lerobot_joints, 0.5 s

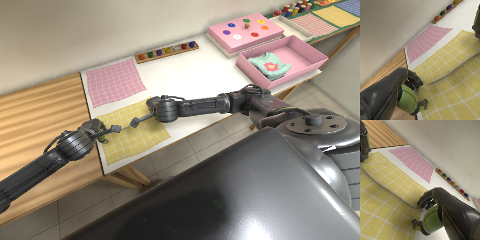R joints 42 35 -72 120 11 -85 75, 431 -88 17, 7 1 -100, 100 1 7, 38, tips 15 20 124, 21 73 125, 4 74 125, -12 74 122, -28 76 109. L joints 50 45 -79 121 17 -77 77, 438 137 16, 6 1 -100, -100 3 -6, 38, tips 14 -21 124, 21 -73 126, 4 -74 126, -13 -74 122, -28 -76 109. Torso joints 398. Base. Head -27 60. Camera 79 -30 570, 44 -23 -87, -46 -89 0
{"right_j1.pos": 42.2, "right_j2.pos": 35.2, "right_j3.pos": -72.4, "right_j4.pos": 119.7, "right_j5.pos": 11.3, "right_j6.pos": -85.2, "right_j7.pos": 74.8, "right_grip.pos": 40, "right_thumb_x.pos": 15.2, "right_thumb_y.pos": 20.4, "right_thumb_z.pos": 124.2, "right_index_x.pos": 20.7, "right_index_y.pos": 73.2, "right_index_z.pos": 125.1, "right_middle_x.pos": 4.1, "right_middle_y.pos": 73.8, "right_middle_z.pos": 125.3, "right_ring_x.pos": -12.4, "right_ring_y.pos": 73.7, "right_ring_z.pos": 121.7, "right_little_x.pos": -27.8, "right_little_y.pos": 75.7, "right_little_z.pos": 109.2, "left_j1.pos": 49.6, "left_j2.pos": 44.9, "left_j3.pos": -79.3, "left_j4.pos": 120.8, "left_j5.pos": 16.9, "left_j6.pos": -77.4, "left_j7.pos": 76.9, "left_grip.pos": 39, "left_thumb_x.pos": 14.5, "left_thumb_y.pos": -20.9, "left_thumb_z.pos": 124.0, "left_index_x.pos": 20.8, "left_index_y.pos": -73.1, "left_index_z.pos": 125.7, "left_middle_x.pos": 4.2, "left_middle_y.pos": -73.7, "left_middle_z.pos": 125.7, "left_ring_x.pos": -12.7, "left_ring_y.pos": -74.4, "left_ring_z.pos": 122.1, "left_little_x.pos": -27.7, "left_little_y.pos": -75.7, "left_little_z.pos": 109.2, "t1.pos": 398.3, "forward.pos": 0.0, "left.pos": 0.0, "turn_left.pos": 0.0, "pan.pos": -27.4, "tilt.pos": 60.3}

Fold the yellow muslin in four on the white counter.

{"right_j1.pos": 41.9, "right_j2.pos": 35.2, "right_j3.pos": -72.6, "right_j4.pos": 119.4, "right_j5.pos": 10.9, "right_j6.pos": -84.8, "right_j7.pos": 74.9, "right_grip.pos": 29, "right_thumb_x.pos": 15.1, "right_thumb_y.pos": 25.5, "right_thumb_z.pos": 124.2, "right_index_x.pos": 20.7, "right_index_y.pos": 67.3, "right_index_z.pos": 125.1, "right_middle_x.pos": 4.1, "right_middle_y.pos": 66.3, "right_middle_z.pos": 125.4, "right_ring_x.pos": -12.4, "right_ring_y.pos": 66.2, "right_ring_z.pos": 121.7, "right_little_x.pos": -27.8, "right_little_y.pos": 68.1, "right_little_z.pos": 109.2, "left_j1.pos": 49.3, "left_j2.pos": 44.8, "left_j3.pos": -79.5, "left_j4.pos": 120.5, "left_j5.pos": 16.6, "left_j6.pos": -77.2, "left_j7.pos": 77.0, "left_grip.pos": 24, "left_thumb_x.pos": 15.1, "left_thumb_y.pos": -27.7, "left_thumb_z.pos": 124.7, "left_index_x.pos": 20.8, "left_index_y.pos": -64.2, "left_index_z.pos": 125.8, "left_middle_x.pos": 4.2, "left_middle_y.pos": -64.7, "left_middle_z.pos": 125.7, "left_ring_x.pos": -12.7, "left_ring_y.pos": -65.3, "left_ring_z.pos": 121.1, "left_little_x.pos": -27.8, "left_little_y.pos": -68.1, "left_little_z.pos": 109.2, "t1.pos": 398.0, "forward.pos": -0.1, "left.pos": 0.1, "turn_left.pos": 0.0, "pan.pos": -27.4, "tilt.pos": 60.3}
